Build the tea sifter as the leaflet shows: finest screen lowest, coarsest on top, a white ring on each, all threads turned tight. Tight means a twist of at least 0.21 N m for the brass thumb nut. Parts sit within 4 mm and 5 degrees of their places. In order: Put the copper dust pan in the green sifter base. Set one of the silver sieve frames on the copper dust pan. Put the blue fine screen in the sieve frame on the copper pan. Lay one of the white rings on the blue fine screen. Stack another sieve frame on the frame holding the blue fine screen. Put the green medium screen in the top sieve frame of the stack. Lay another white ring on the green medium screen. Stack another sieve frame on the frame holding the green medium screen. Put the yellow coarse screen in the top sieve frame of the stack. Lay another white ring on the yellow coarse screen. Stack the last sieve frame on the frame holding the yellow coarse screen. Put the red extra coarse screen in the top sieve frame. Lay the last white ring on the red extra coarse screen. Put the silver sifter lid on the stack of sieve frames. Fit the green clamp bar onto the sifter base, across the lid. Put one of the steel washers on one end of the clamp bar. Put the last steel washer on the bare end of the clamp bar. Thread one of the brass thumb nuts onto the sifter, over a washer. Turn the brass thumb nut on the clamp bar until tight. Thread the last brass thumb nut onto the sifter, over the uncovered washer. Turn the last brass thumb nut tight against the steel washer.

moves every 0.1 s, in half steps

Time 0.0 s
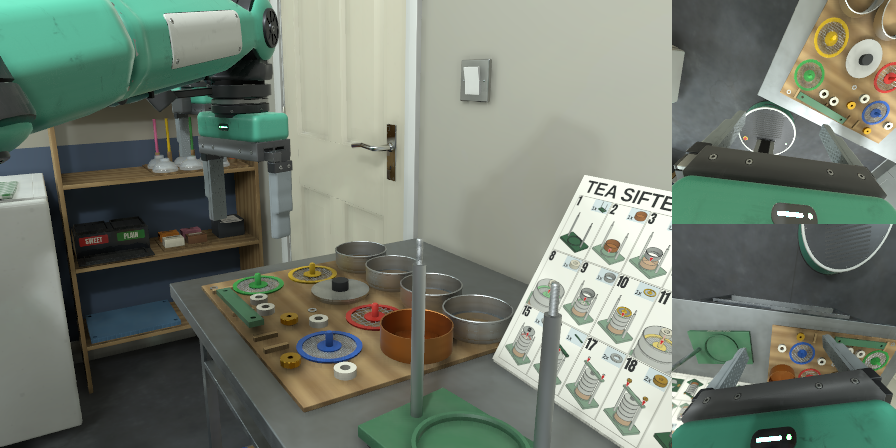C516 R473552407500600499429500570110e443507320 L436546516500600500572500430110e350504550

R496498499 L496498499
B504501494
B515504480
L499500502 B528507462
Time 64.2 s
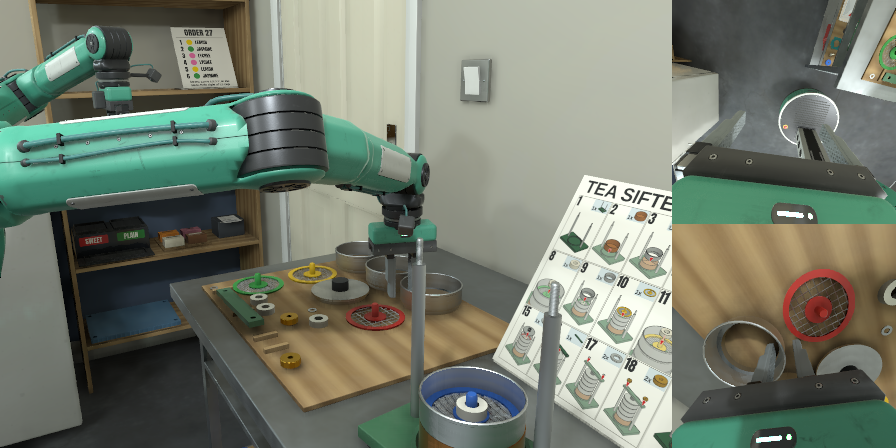C516 R527606482500600500401500486026e483525404 L381546560500600500551500414110e305519604

hold
R498498499500500500474
hold
hold
hold
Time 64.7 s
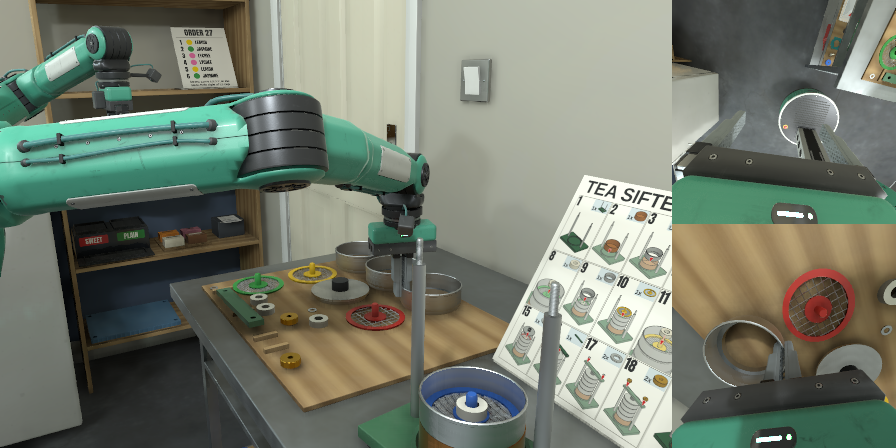C516 R527606482500600500401500486003e483525404 L381546560500600500551500414110e305519604

hold
hold
R499476498
R499448498
R499416496
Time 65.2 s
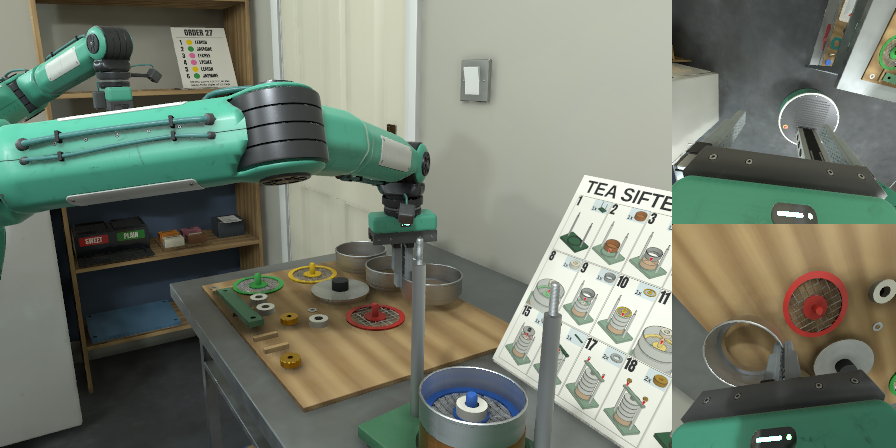C516 R527599482500600500401500486003e483523403 L382546560500600500551500414110e305519604

R497396489
R496390472
R496400451
R496408430500498500500
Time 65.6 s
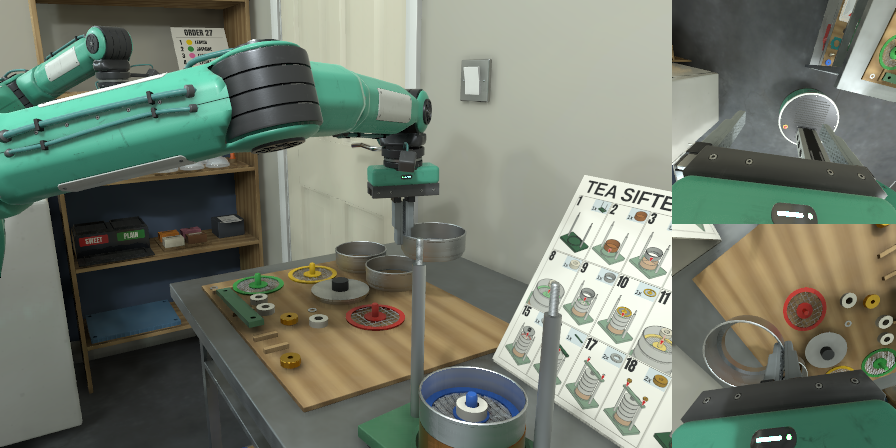C516 R527577475500600500401500486003e481513396 L381546560500600500551500414110e305519604

R494418417
R493422412
R492426414
R492426414e478470435
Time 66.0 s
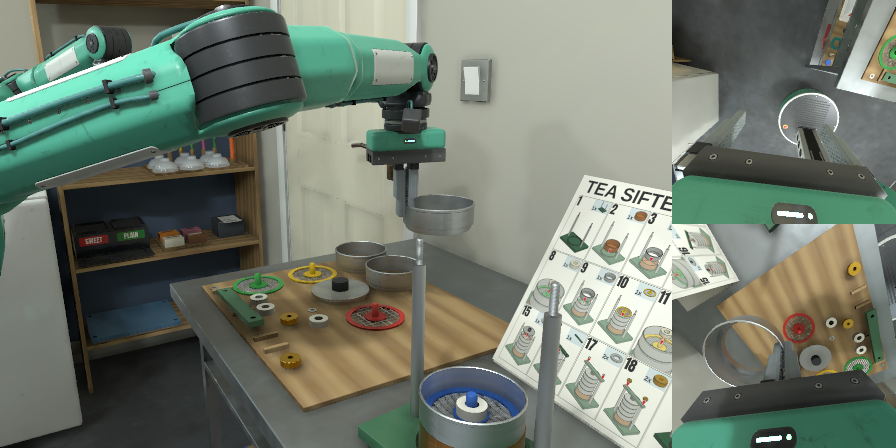C516 R525561457500600500401500486003e477507379 L381546560500600500551500414110e305519604

R493424410e476474434
R494424408
R494430408
R493442404
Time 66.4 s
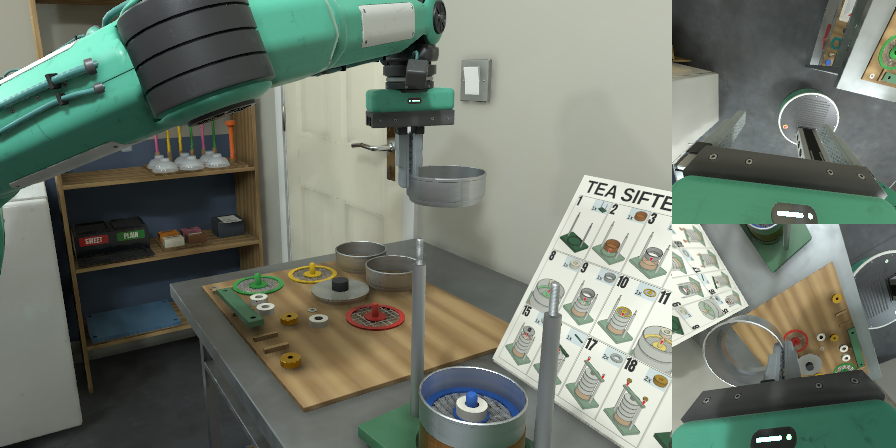C516 R524546438500600500401500485003e471503364 L381546560500600500551500414110e305519604

R492456395498498499500
R491474391
R492484387
R493492385
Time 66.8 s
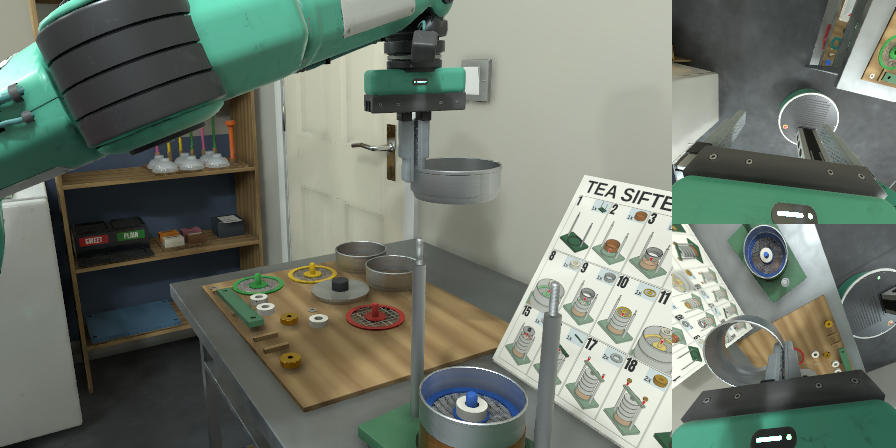C516 R522541415500600500401500485003e464506348 L381546560500600500551500414110e305519604

R493498385e460526430
R490498386
R490498386
R490508386
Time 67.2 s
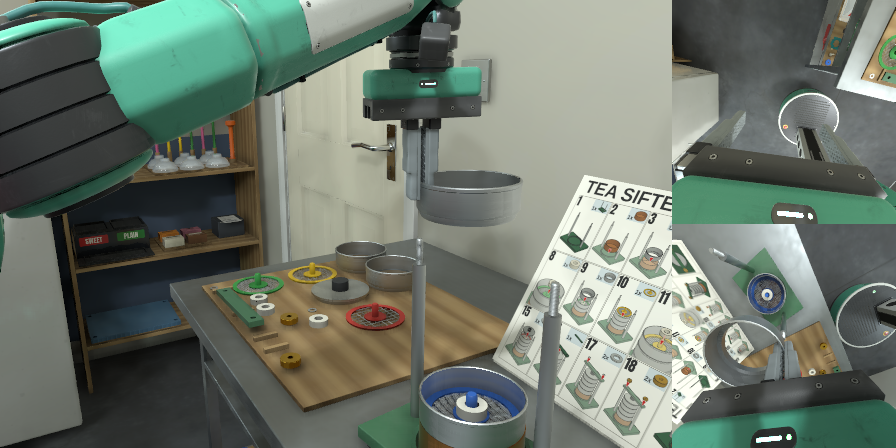C516 R521542391500600500401500485003e455513333 L381546560500600500551500414110e305519604

R492522395500498500500
R493554425
R495584453
R498602479
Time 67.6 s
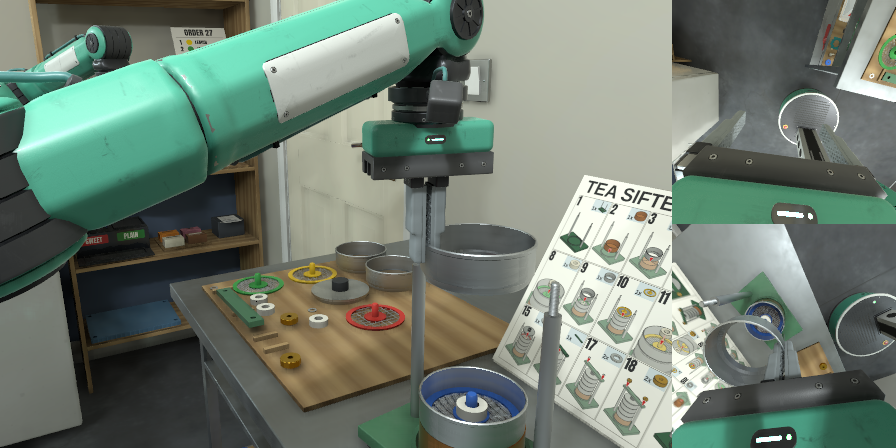C516 R520556376500600500401500484003e448523323 L382546560500600500551500414110e305519604

R500604494
R499590502
R498572501
R498552501
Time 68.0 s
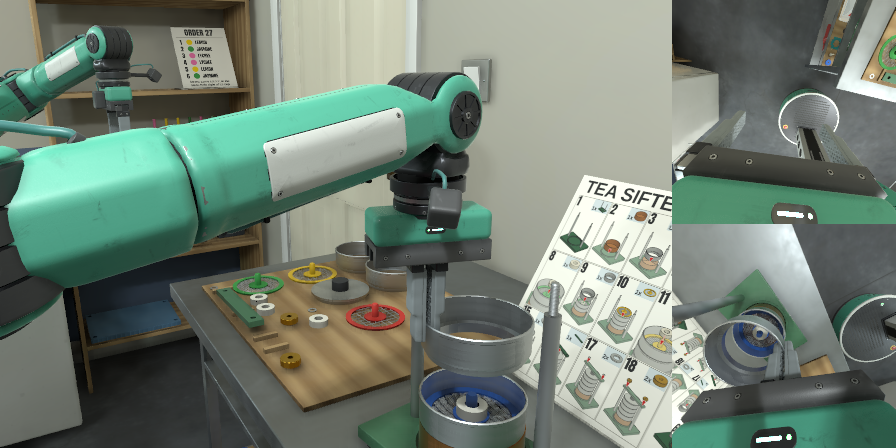C516 R520574376500600500401500484003e446528321 L382546560500600500551500414110e305519604

R498534501
R498516501
hold
hold
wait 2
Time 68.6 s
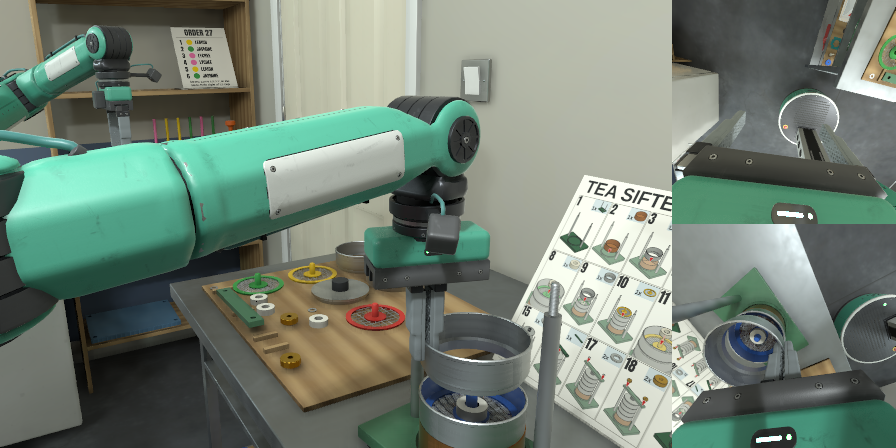C516 R520578376500600500401500484003e445530320 L382546560500600500551500414110e305519604

hold
R497496503
hold
hold
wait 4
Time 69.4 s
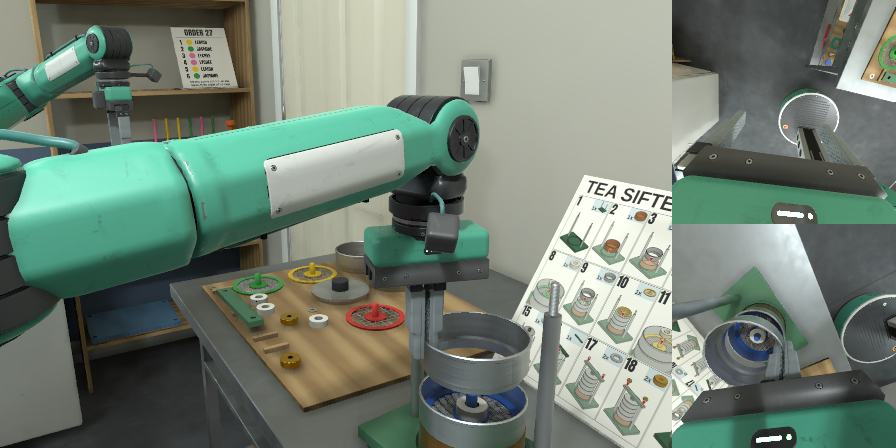C516 R520578376500600500401500484003e445529321 L382546560500600500551500414110e305519604

R498508501
R498522501
R498528499
R498524499
